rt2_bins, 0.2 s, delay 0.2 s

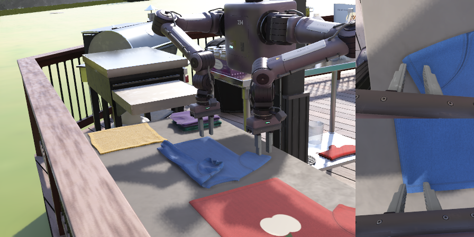R 324 64 831, 0 0 -100, 100 0 0, 30. L 240 335 831, 0 0 -100, 100 0 0, 30. Base. Camera 987 1435 1375, -35 -89 -30, -92 39 -7

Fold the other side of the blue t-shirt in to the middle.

0 128 128 125 128 128 128 185 127 128 126 128 128 128 186 128 128 128
